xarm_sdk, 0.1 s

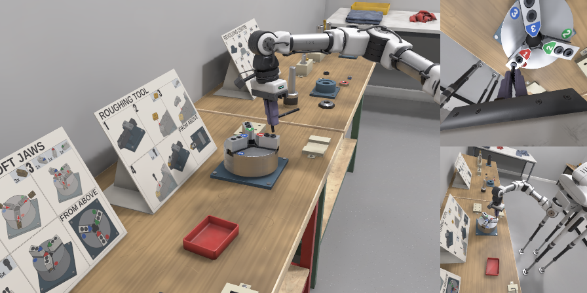R 753 12 173, -17 0 -99, 82 -55 -14, 8. Base. Camera 378 1203 688, 37 -82 -43, -91 -41 -1
arm.set_servo_cartesian([752.7, 11.9, 173.3, -171.7, 5.3, 57.1])
arm.set_gripper_position(59)
base.move(0.0, 0.0, 0.0)

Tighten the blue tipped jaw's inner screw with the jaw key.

arm.set_servo_cartesian([751.9, 11.3, 170.3, -171.8, 5.3, 57.1])
arm.set_gripper_position(0)
base.move(0.1, -0.1, 0.0)
